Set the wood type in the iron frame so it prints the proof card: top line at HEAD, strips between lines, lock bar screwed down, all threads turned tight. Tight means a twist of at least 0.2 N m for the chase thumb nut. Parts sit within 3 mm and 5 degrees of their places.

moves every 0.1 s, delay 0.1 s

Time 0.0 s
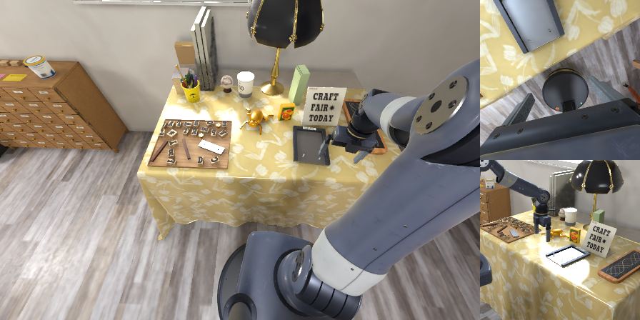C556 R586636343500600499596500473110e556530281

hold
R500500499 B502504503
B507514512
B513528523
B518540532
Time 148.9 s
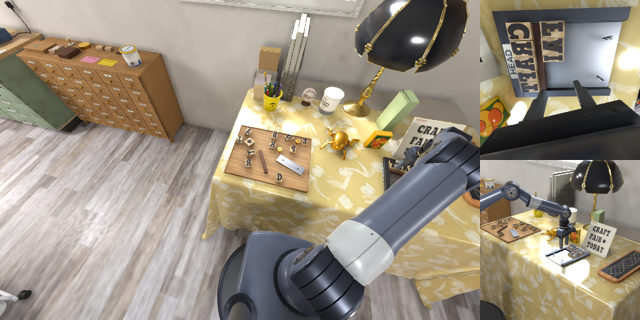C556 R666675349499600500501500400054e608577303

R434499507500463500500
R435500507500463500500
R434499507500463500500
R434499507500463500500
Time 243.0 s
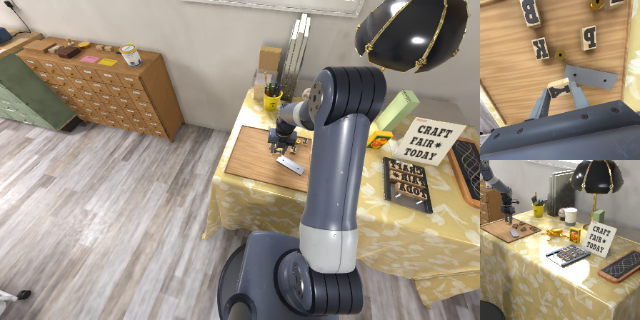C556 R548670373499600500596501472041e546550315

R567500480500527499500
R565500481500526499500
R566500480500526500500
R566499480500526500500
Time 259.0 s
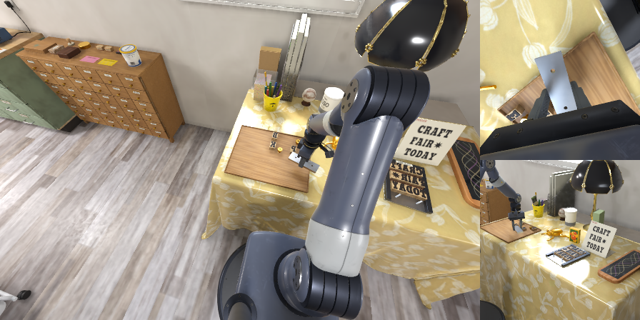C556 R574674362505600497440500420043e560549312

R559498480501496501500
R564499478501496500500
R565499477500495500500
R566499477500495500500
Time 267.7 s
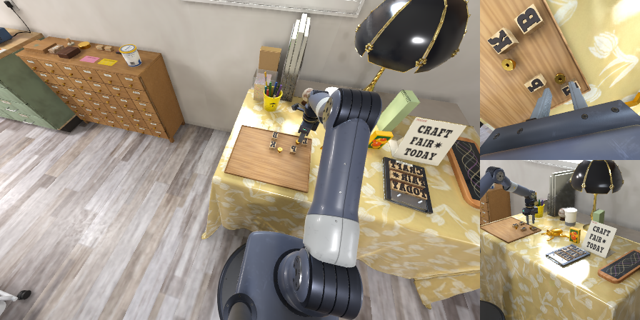C556 R574675400500600500548500588036e560571330

R498505501
R500504500
R500503499
hold
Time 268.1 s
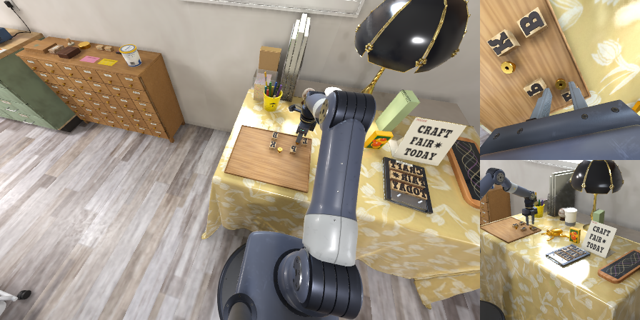C556 R573677401500600500545500589036e559573331

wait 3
R501499499
R502499499
hold
hold
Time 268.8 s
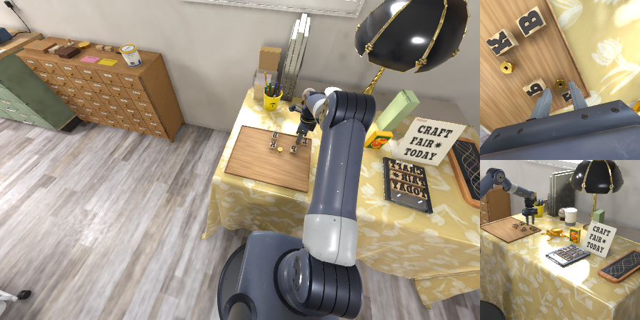C556 R573677401500600500545500589036e559573331

hold
R500503499
R501508500
R501513501
R501514500
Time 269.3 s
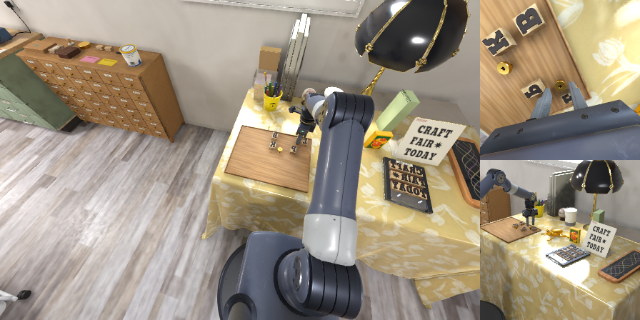C556 R573680401500600500545500589036e559574332

R500511500
R500506499
hold
hold
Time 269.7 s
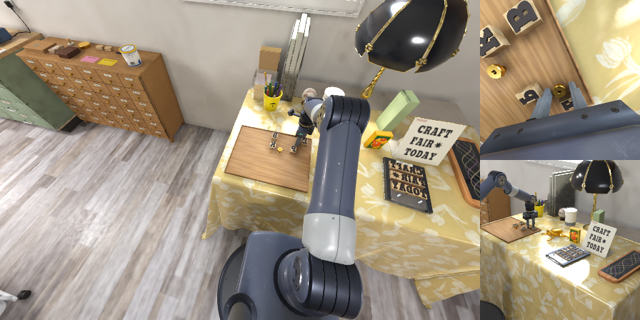C556 R573684401500600500545500589036e559577333

R500499499500499500481
hold
hold
hold
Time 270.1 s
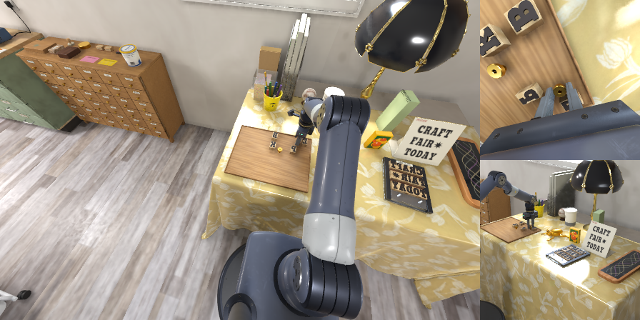C556 R573684401500600500544500590025e559577333

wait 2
R500493499
R501486499
R502475498
R505469495
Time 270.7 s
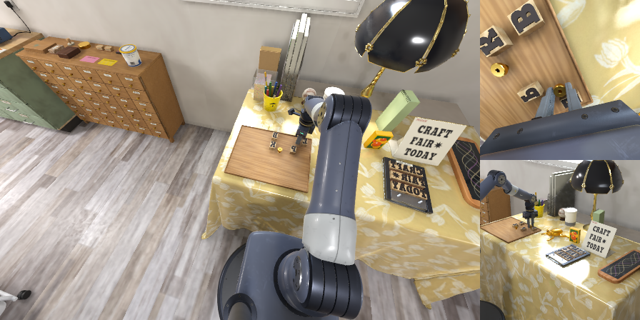C556 R573680401500600500544500590024e559574331

R514475489500498500500
R526487481500496500500
R539495471500495501500
R547498465500494500500
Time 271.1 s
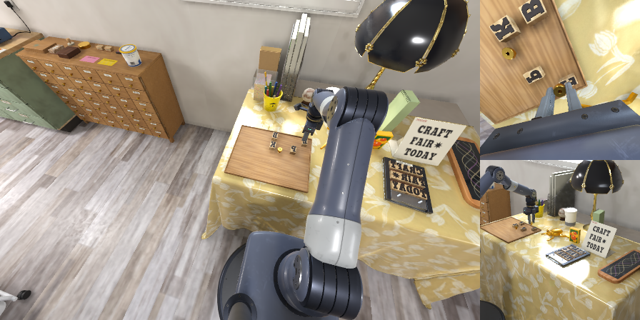C556 R580672396501600500541500591024e562568327

R553499461500492500500
R554499460500492500500
R554499459500492499500
R554499459500492499500
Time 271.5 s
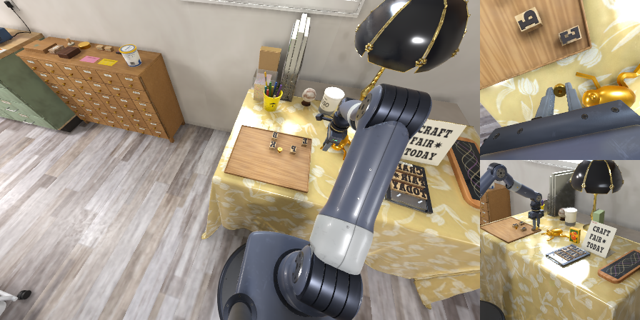C556 R601672381499600500531500595024e574562319

R553500460499493500500
R555499460499493500500
R553499461500492499500
R553499460500492499500
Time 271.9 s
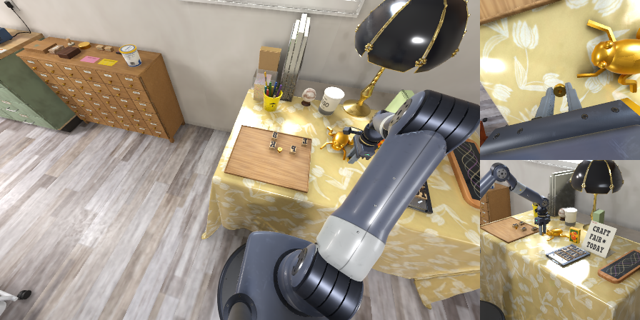C556 R625672363499600500520500598024e586560310

R552499460500493499500
R553499459500493499500
R552499460500492500500
R553499460500492500500
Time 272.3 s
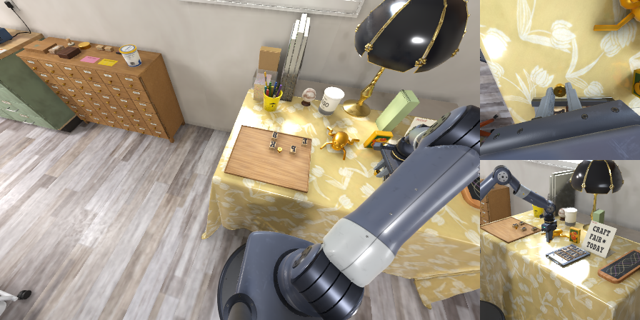C556 R648672346500600500508500600024e598562301

R552499461500493499500
R548499463499493499500
R541499468499494499500
R535499473500495499500
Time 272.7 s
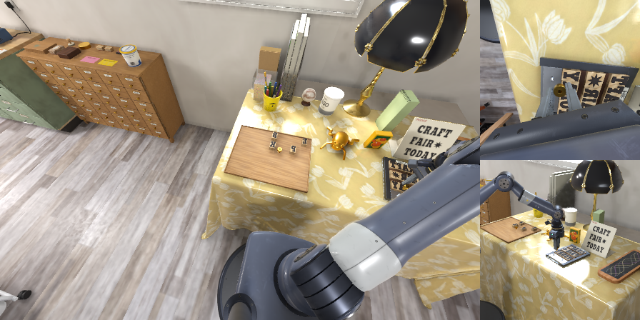C556 R671672329500600500497500600024e610569292

R525499481500496500500
R516500487500497500500
R509502492
R503505497
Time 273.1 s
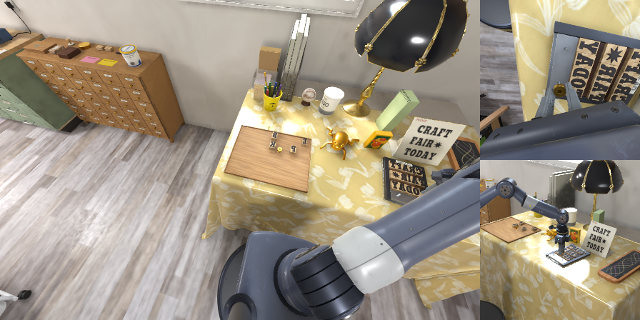C556 R684672320500600500490500599024e616575287

R501505499
R500503500
R499501500
hold
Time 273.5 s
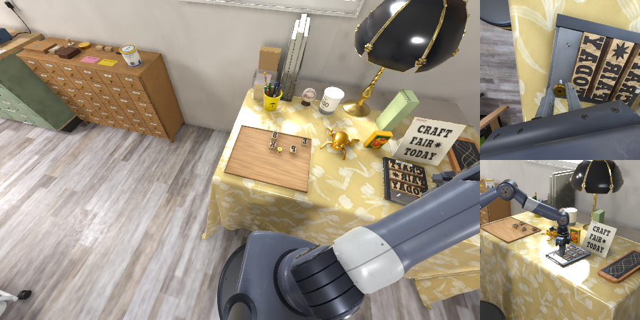C556 R685674320500600500490500600024e617576287

hold
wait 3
R498499500
hold
hold
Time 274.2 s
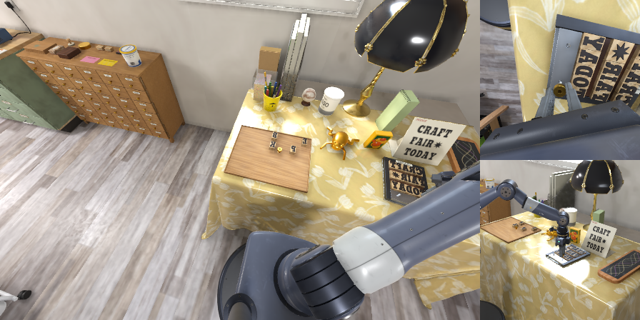C556 R684674320500600500490500600024e617576287

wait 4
R499500500
R500502500
R500504500
R499504500
R499504500
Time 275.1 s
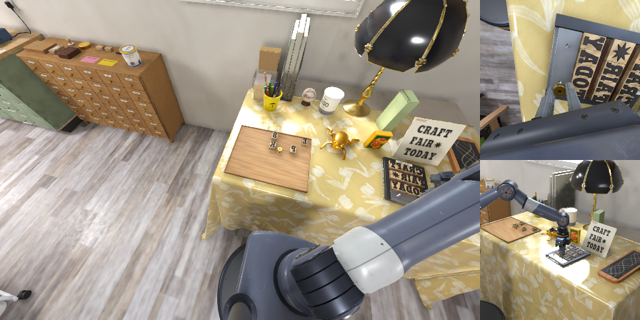C556 R684676320500600500490500600024e617577288

R499504500
R499504500
R499504500
R499504499
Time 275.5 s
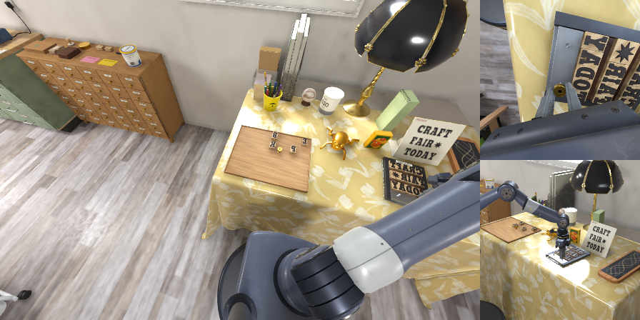C556 R684678320500600500490500600024e618578288

R499504499
R499504500
R499504500
R499505500
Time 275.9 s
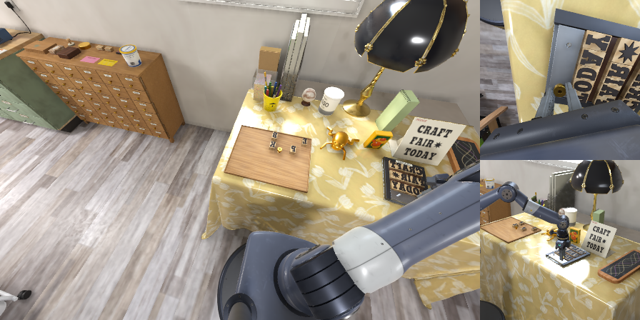C556 R684679320500600500490500600024e618579288

R499499500
hold
hold
hold
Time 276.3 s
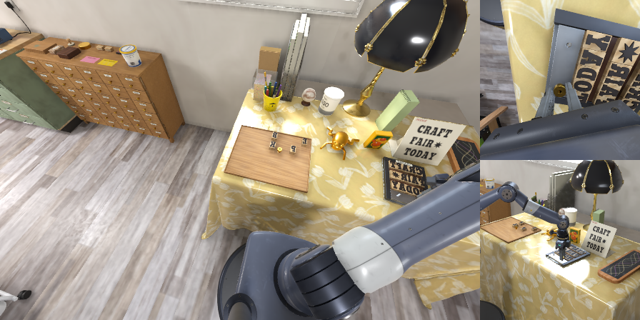C556 R684679320500600500490500600024e618579288

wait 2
R499499500500514500490
R499499500500529500500
R499499500501540500500
R499499499501547500500
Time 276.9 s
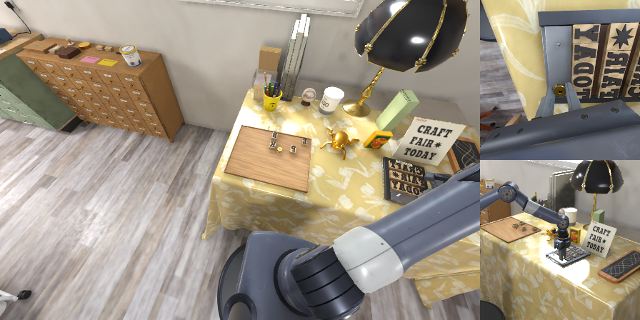C556 R684679320500600500529500596024e618579288

R498499499501550500500
R498499499501551500500
R498499499501551501500
R498499499501551501500
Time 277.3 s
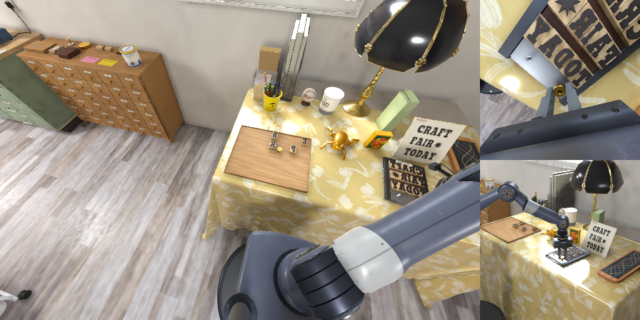C556 R684679320500600500582500558024e618579288

R498499499500552500500
R498499499500551500500
R498499499501552501500
R497499499501551501500
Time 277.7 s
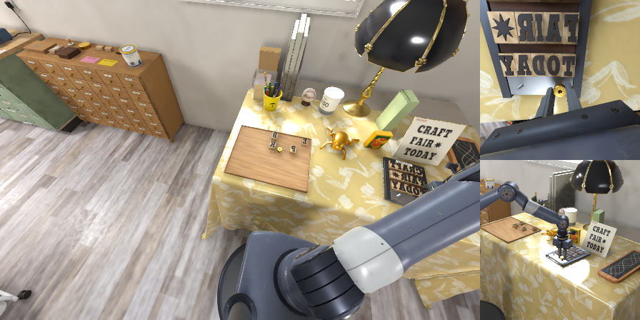C556 R684680320500600500596500474024e618579288

R497499500500552500500
R497499500500552501500
R497499500501551501500
R497499500501551501500
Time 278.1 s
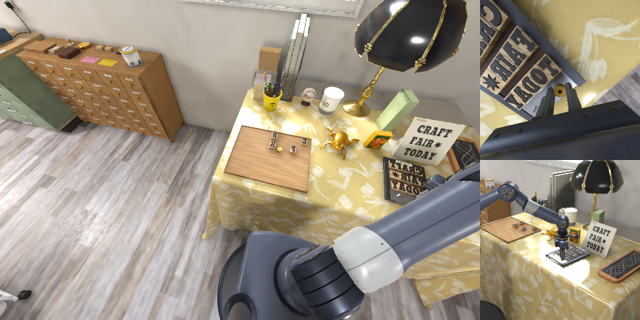C556 R684680320501600500557499418024e618579288

R497500500501551501500
R497500500501552501500
R497500500501551501500
R497500501501551501500
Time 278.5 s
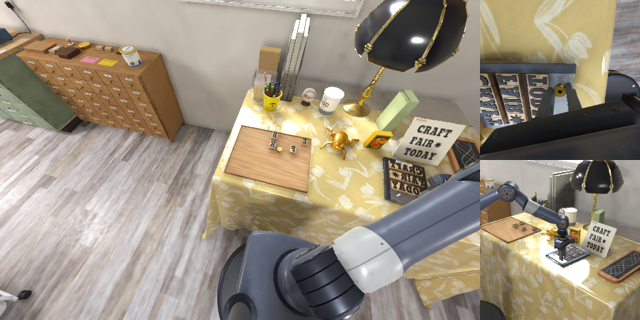C556 R684680320501600500482500402024e618579288

R497500501501551501500
R498500501501551501500
R498500501501552500500
R498500501501551500500
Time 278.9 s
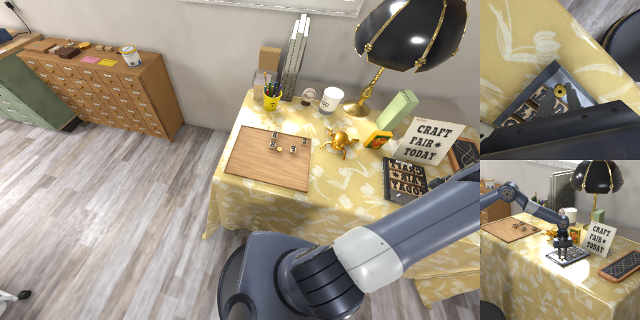C556 R684680320500600499413500450024e618579288

R498500501501552500500
R498500501501551500500
R498500501501551500500
R499500501501549500500
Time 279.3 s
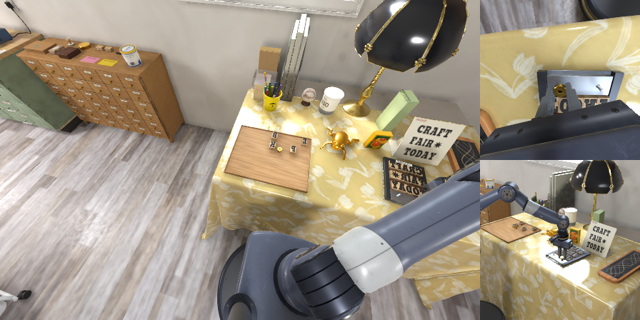C556 R684680320500600499404500527024e618579288

R499500500501543500500
R499500500501534500510
R499500501501519500509
R498500501500506500500
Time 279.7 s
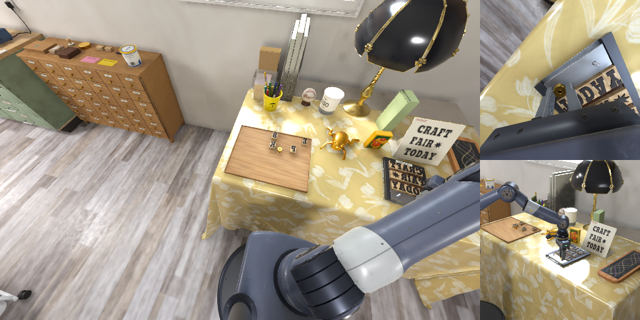C556 R684680320500600500427500569028e618579288

R499499500500501500500
R499498499500498500500
R499499498500486500500
R499499499500472500500
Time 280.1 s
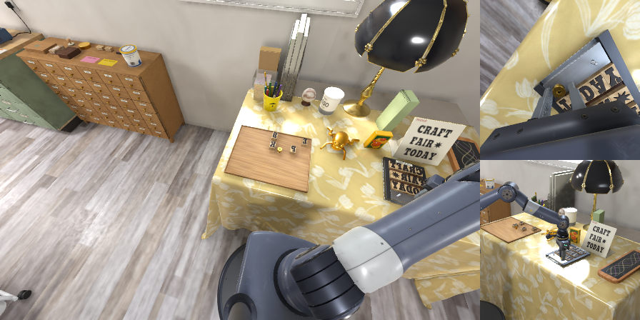C556 R684680320500600500423500564033e618579288

R499499499500460500500
R499499499500453500500
R499499500500450499500
R500499500500449499500
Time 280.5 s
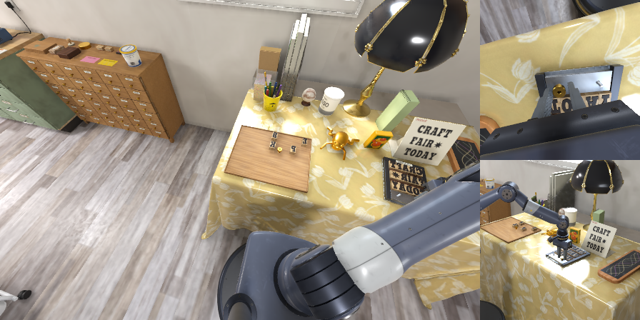C556 R684680320500600500400500502033e618579288

R499499500500448500500
R499500499500449500500
R499500499500449500500
R499499499499449500500
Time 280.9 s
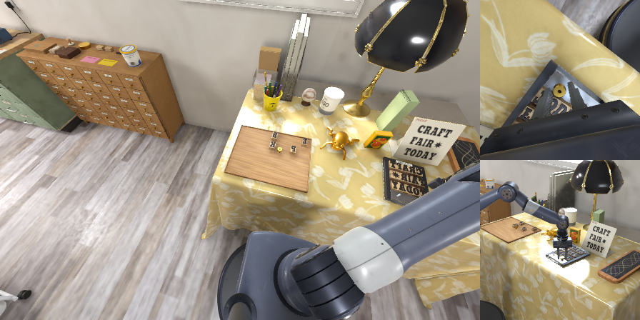C556 R684680320500600500422500437033e618579288

R499499500499449500500
R499499500500449500500
R500499499500448500500
R500499499500450499500
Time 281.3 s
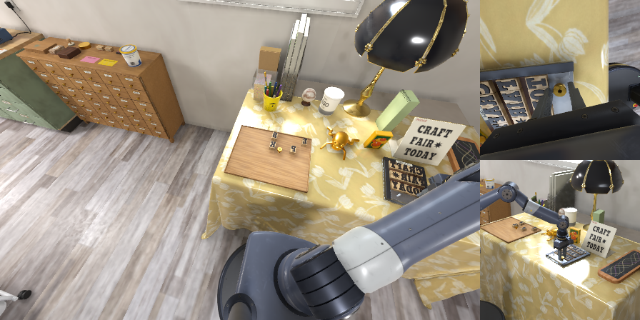C556 R684680320500600500489500401033e618579288

R499500500500449499500
R499499500500449500500
R499499500500448500500
R499499499500448500500
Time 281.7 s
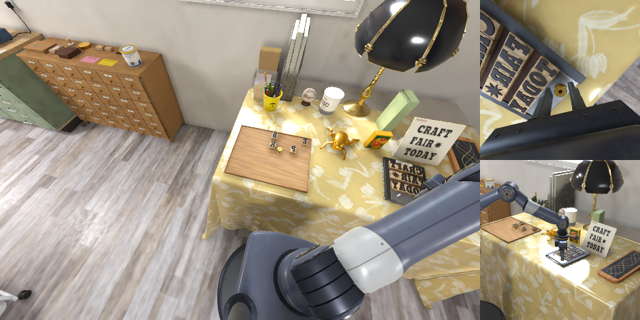C556 R684680320500600500563500422033e618579288

R499499499499449500500
R500500499499449499500
R499500500500449499500
R499499500500449500500
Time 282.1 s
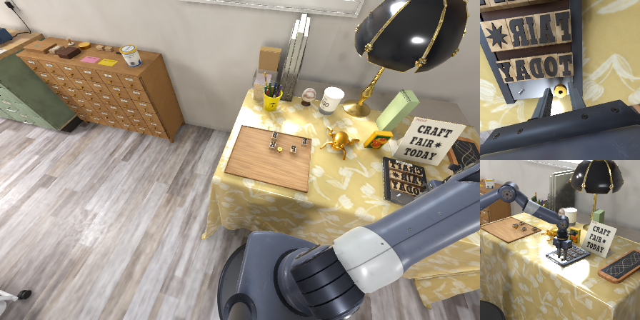C556 R684680320500600500599500488033e618579288

R499499500500448500500
R499499500500448500500
R500499499500449499500
R500499499500448499500
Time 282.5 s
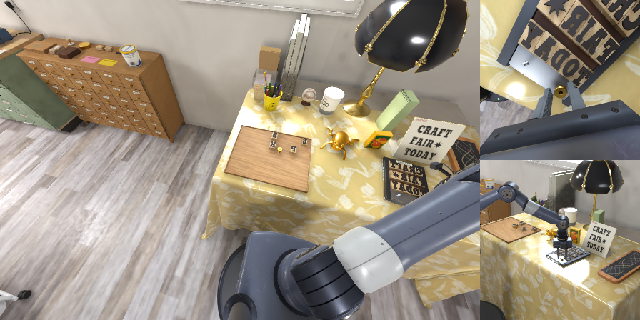C556 R684680320500600500572500570033e618579288

R499499499500449500500
R499499500499450500500
R499499500500457499500
R499499500500466499500
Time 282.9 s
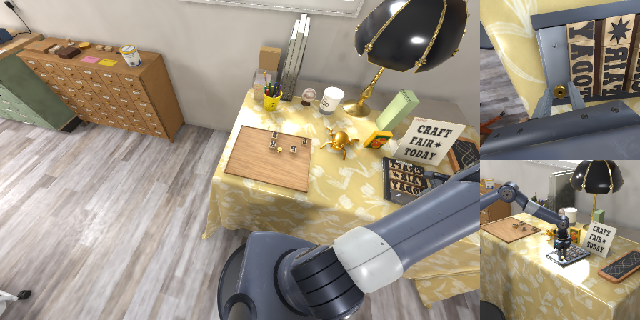C556 R684680320500600500513500599033e618579288

R499499499500481500500
R499500500500493500500
hold
hold
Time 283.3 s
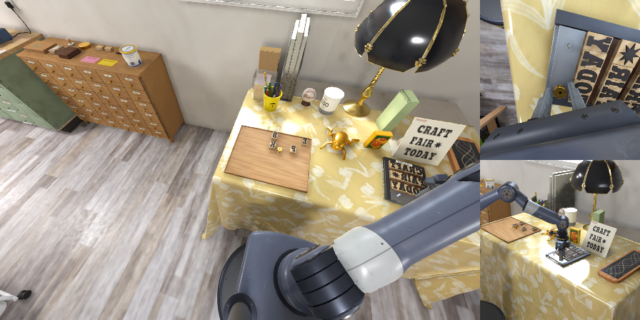C556 R684680320500600500489500599033e618579288

R499499499500514500482
R499499499500529500500
R499499499500541500500
R499499500501548500500
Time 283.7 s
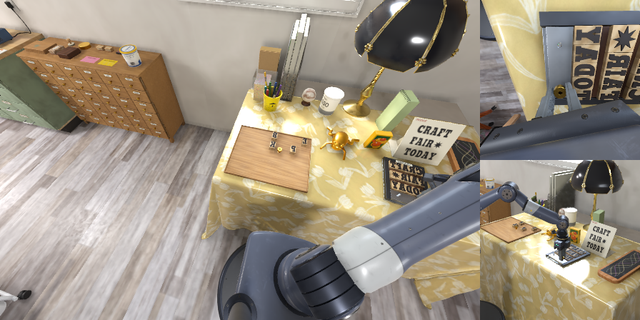C556 R684680320500600500527500596023e618579288

R499499500501550500500
R499499499500552501500
R499499499500553501500
R499499499501552500500
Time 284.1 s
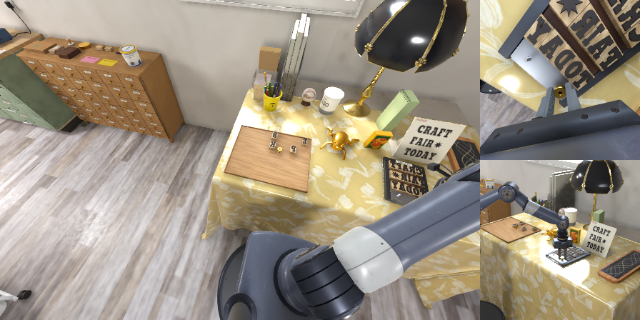C556 R684680320500600500582500558023e618579288

R499499499501551500500
R498499499500552500500
R498499499500551501500
R498499499501551501500
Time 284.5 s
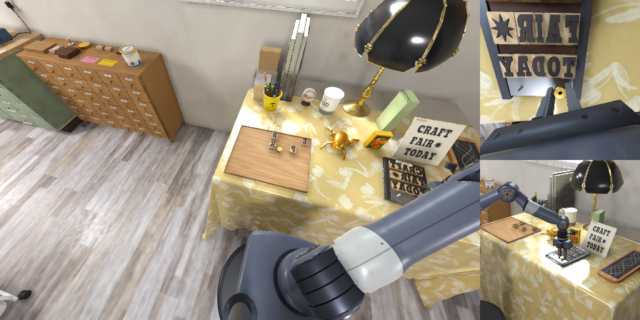C556 R684680320500600500596500474023e618579288

R498499499501552501500
R497499499500552501500
R497499499500552501500
R497499499501551501500
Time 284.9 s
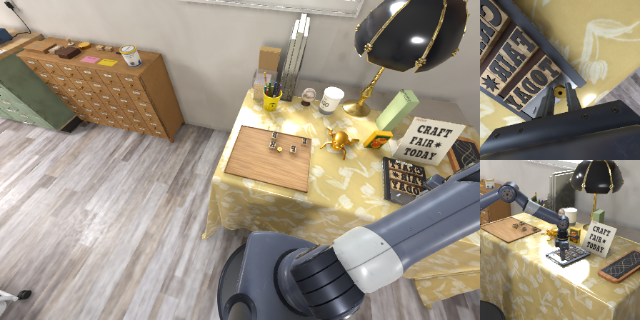C556 R684680320501600500558499419023e618579288

R497499499501552501500
R497499499501551501500
R497499500501552501500
R497499500501551501500
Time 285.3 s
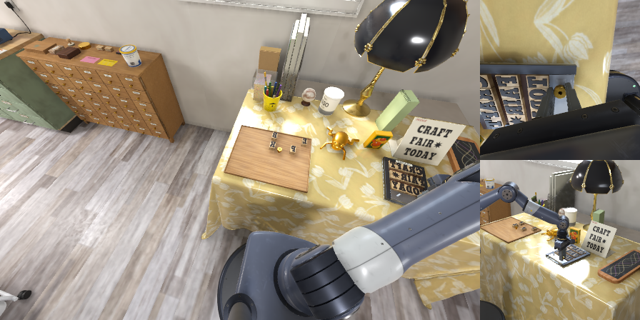C556 R684680320501600500474500404023e618579288

R497499500501551501500
R497499500501551501500
R497499501501552500500
R497499501501551500500
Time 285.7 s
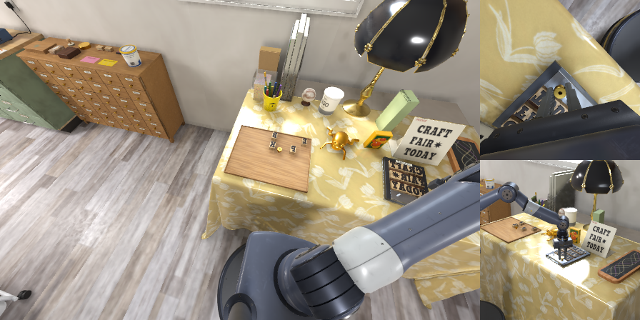C556 R684680320500600500413500451023e618579288

R497499501501552500500
R498499501501552500500
R498499501501551500500
R498499501501550500500
